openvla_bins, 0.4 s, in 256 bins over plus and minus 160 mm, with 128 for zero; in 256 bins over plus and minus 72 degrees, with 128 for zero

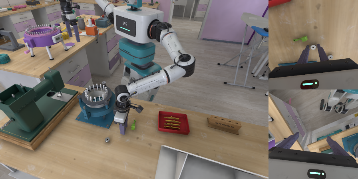R -453 -391 1056, -1 77 64, 66 49 -57, 128. L -56 216 769, -2 77 64, -24 62 -75, 37. Base. Camera 685, 2 -77 -64

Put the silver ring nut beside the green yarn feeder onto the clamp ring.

128 128 128 128 128 128 255 128 134 133 128 128 128 73 128 128 128
